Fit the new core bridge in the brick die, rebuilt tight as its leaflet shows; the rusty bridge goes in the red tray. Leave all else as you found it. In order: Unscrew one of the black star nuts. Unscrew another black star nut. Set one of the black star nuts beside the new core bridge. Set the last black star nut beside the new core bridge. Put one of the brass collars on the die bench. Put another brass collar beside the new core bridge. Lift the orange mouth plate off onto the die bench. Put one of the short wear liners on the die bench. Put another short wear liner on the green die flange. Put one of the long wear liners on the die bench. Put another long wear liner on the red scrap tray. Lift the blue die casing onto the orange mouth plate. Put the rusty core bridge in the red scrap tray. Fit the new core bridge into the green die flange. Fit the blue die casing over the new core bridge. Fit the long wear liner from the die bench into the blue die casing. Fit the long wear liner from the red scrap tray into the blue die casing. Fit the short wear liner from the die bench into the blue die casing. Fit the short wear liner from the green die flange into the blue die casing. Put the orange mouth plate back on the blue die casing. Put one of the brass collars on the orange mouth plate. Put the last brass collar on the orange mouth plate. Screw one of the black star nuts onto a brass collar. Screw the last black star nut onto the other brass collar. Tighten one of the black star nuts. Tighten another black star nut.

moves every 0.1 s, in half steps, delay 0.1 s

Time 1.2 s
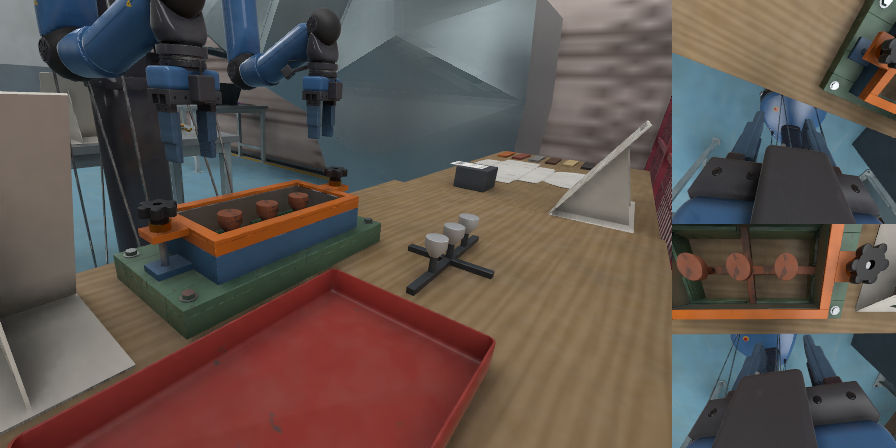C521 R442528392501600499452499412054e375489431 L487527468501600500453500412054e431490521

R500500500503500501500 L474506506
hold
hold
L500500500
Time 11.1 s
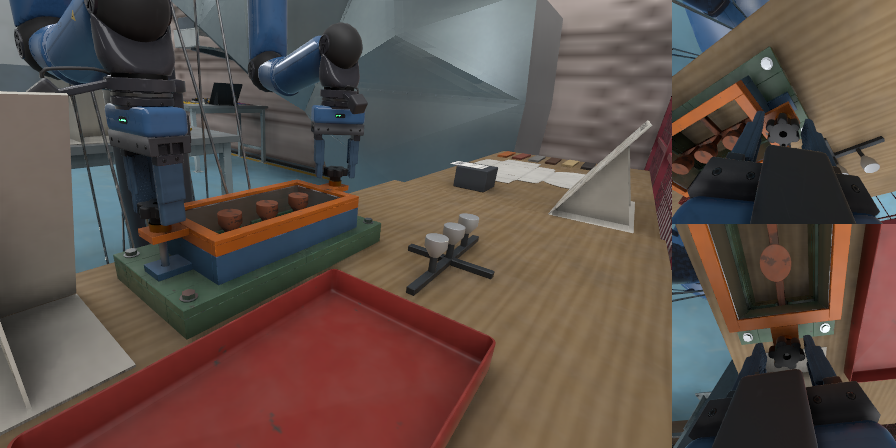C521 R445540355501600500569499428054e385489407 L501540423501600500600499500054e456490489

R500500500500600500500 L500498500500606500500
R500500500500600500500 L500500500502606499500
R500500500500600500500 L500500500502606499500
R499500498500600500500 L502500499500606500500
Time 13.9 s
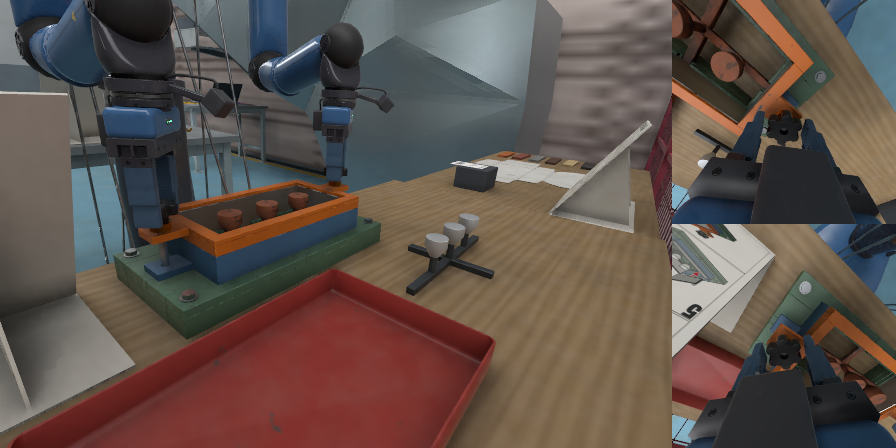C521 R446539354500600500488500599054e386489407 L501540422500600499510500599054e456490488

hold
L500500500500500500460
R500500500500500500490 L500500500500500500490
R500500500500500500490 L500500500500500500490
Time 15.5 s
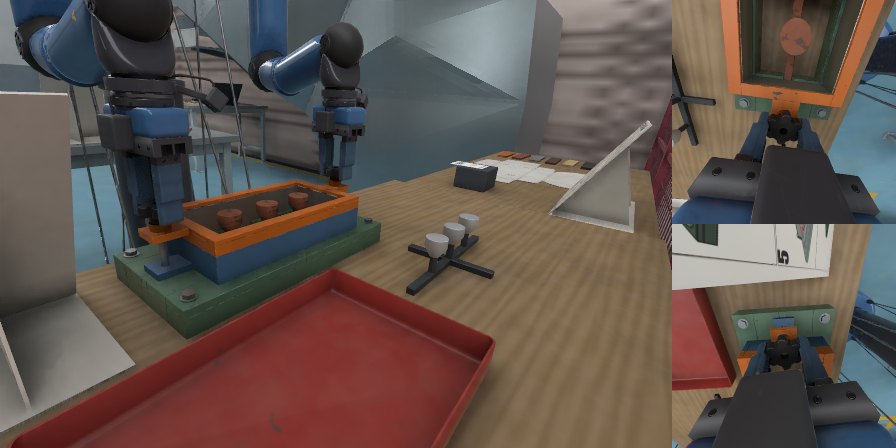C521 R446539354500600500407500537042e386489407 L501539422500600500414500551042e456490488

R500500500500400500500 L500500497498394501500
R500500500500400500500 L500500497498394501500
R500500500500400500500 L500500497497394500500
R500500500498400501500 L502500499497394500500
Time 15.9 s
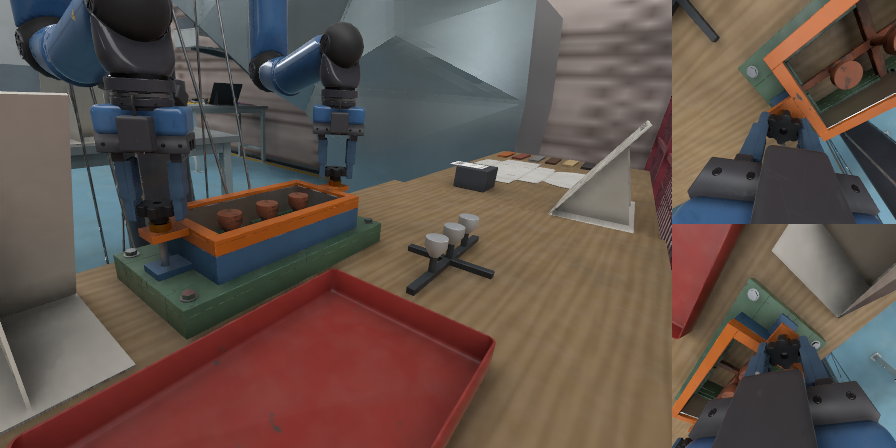C521 R446539354500600500407500462042e386489407 L501539422500600500404500473042e456490488

R500500500498400501500 L502500499497394500500
R500500500498400501500 L502500499497394500500
R500498500498400501500 L502500499497394500500
R500498500498400501500 L502500499497394500500
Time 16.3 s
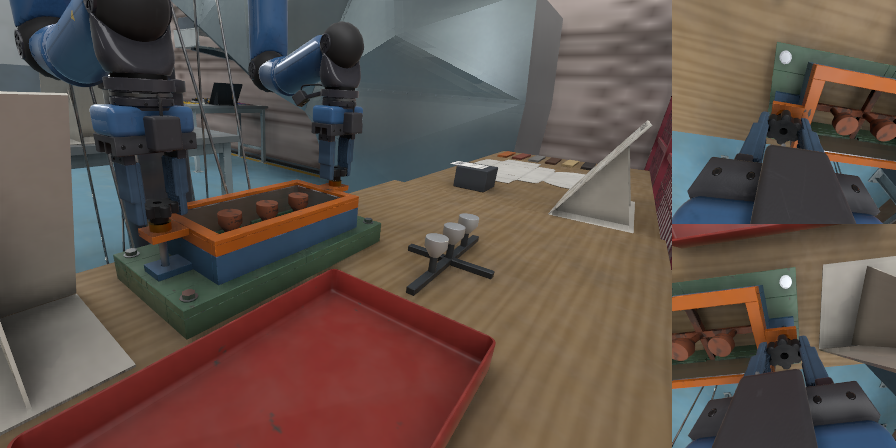C521 R446539354501600500459500409042e386489407 L501539422500600500453500412042e456490488

R500498500498400501500 L502500499497394500500
R500498500498400501500 L502500499499394498500
R500498500498400501500 L502500499499396498500
R500498500497400500500 L502500499499396498500
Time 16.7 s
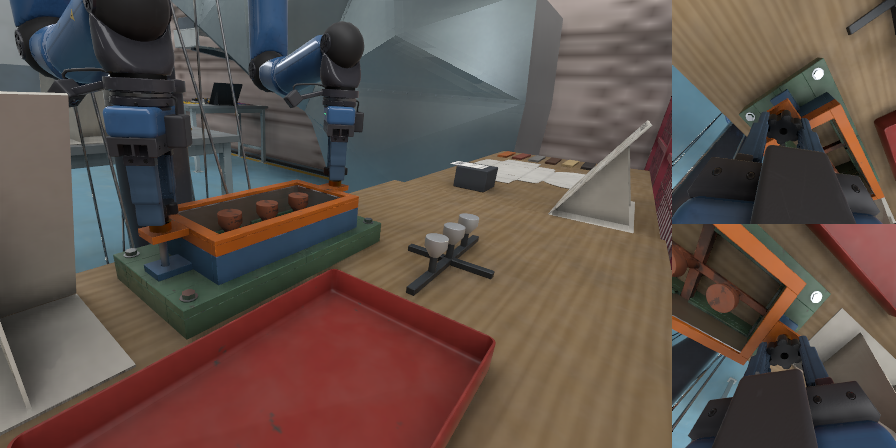C521 R446539354500600500533500406042e386489407 L501539422500600500530500405042e456490488

R500498500499400498500 L502500499499394498500
R500498500499400498500 L502500499499394498500
R500498500499406498500 L502500499499394498500
R501500502499442498500 L502500499499394498500
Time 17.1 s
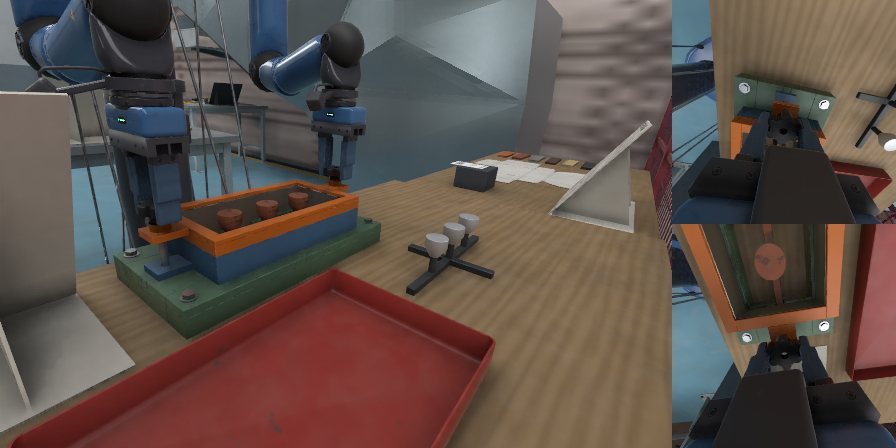C521 R446539354500600500588500453042e386489407 L501539422500600500590500456042e456490488

L502500499499394498500
L502500499499394498500
R500500500499500498514 L502500499499402498514
R500500500499500498511 L500500500499440498512
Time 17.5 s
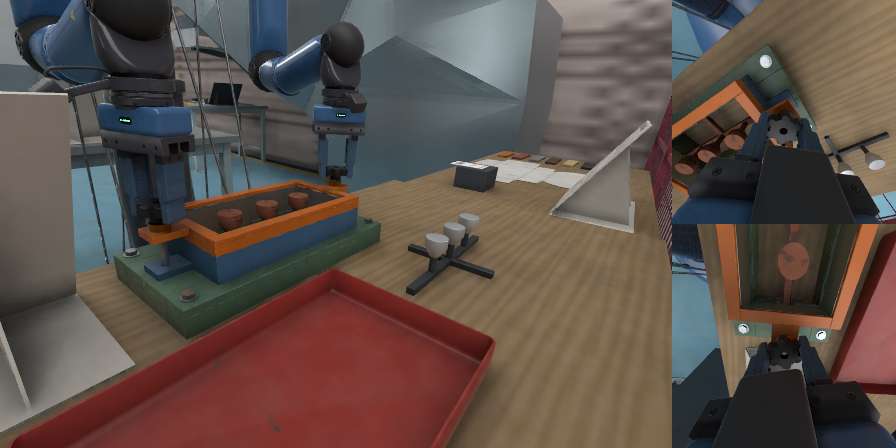C521 R446539354500600500592500461042e386489407 L501539422500600500595500532042e456490488

L500500500499478498500
hold
hold
hold
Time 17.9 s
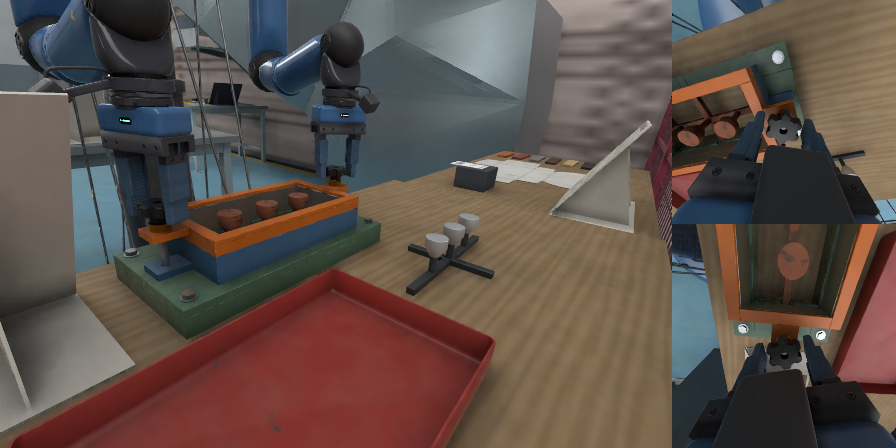C521 R446539354501600500592499461053e385489407 L501539422500600499591500541054e456490488

R500498500500508500500 L500500500502508499500
R501498502500542500500 L500500500502544499500
R500500500500580500500 L500498500500584500500
R500500500500596500500 L501498502500602500500
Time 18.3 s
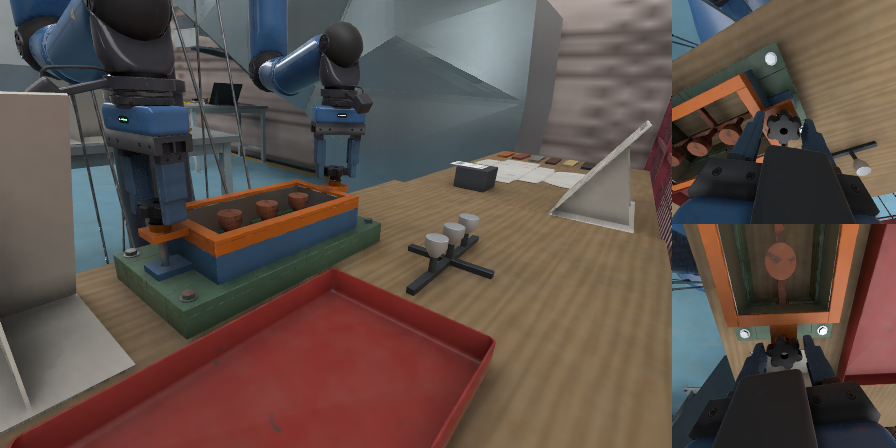C521 R446539354501600499576499434053e385489407 L501539422501600500600499509054e456490488

R500500500500600500500 L501500502500606500500
R500500500502600499500 L500500500500606500500
R500500500502600499500 L500500500502606499500
R500500500500600500500 L500500500502606499500
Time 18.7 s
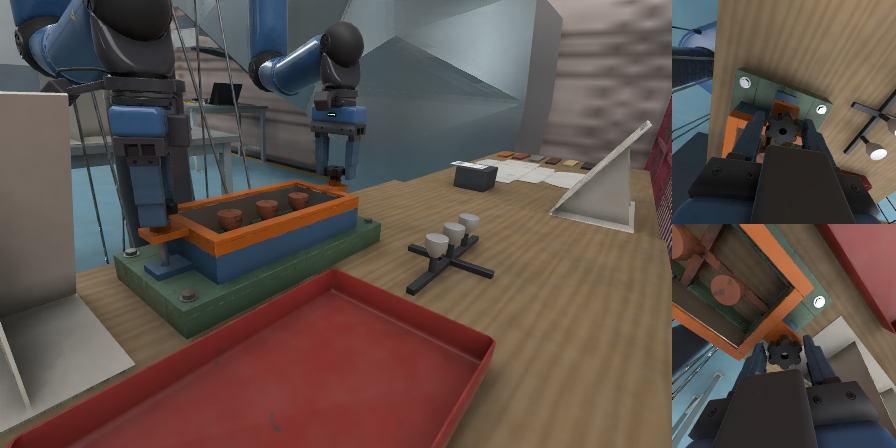C521 R446539354501600500509499400053e385489407 L501539422501600500576499435054e456490488

R500500500500600500500 L500500500500606500500
R500498500500598500500 L500500500500604500500
R500498500500600500500 L500500500500604500500
R500500500500600500500 L500500500500606500500
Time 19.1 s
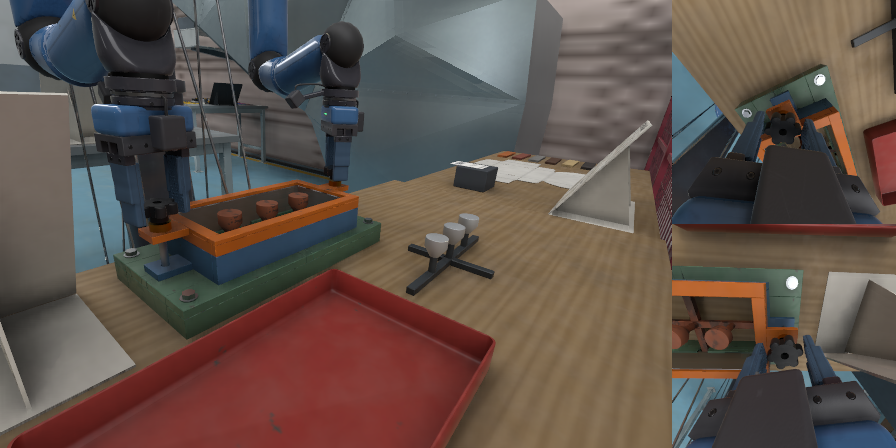C521 R446539354500600499438499421053e386489407 L501539422500600499506499400054e456490488

R498500501500600500500 L500498500502606499500
R498500501500600500500 L499498498502606499500
R500500500499600498500 L499500498500606500500
R500500500499598498500 L498500501500604500500
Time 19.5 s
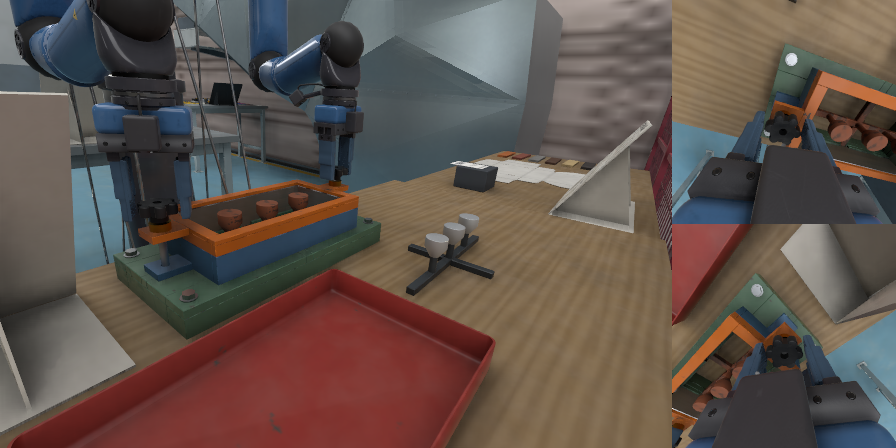C521 R446539354500600499401500486053e385489407 L501539422500600499431500427054e456490488

R500498500502598499500 L500500503500604500500
R500498500502600499500 L500500500502606499500
R500500500500600500500 L500500500502606499500
R500500500500600500500 L500498500500606500500
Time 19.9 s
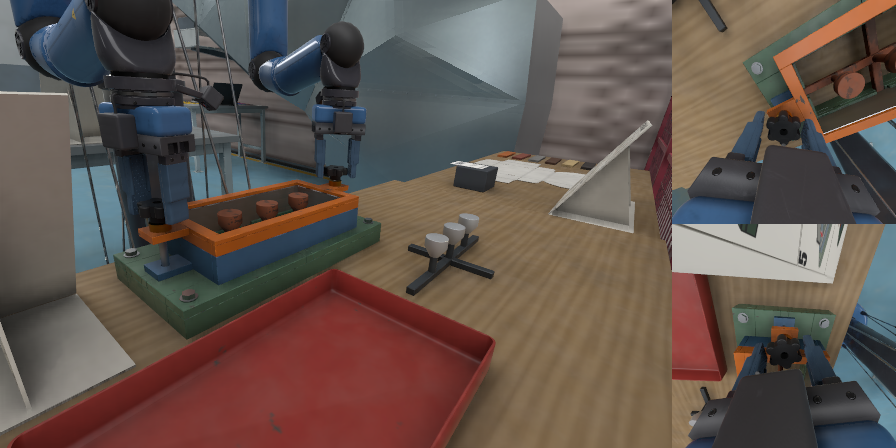C521 R446539354500600500418500558053e386489407 L501539422500600500400500499054e456490488

R500500500500600500500 L500498500500606500500
R500500500500600500500 L500500500500606500500
R500500500500592500500 L500500500500606500500
R500498500499558498500 L500500500499606498500
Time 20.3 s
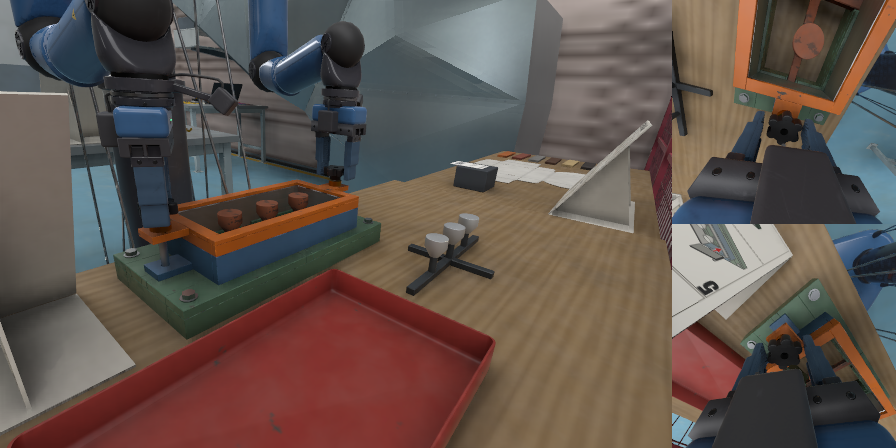C521 R446539354500600500479500598053e386489406 L501539422499600500430500571054e456490488

L500500500500606497500
R498500501500502500500 L498500501502604499500
L500498500500598500500
R500500500 L500498500500560500500
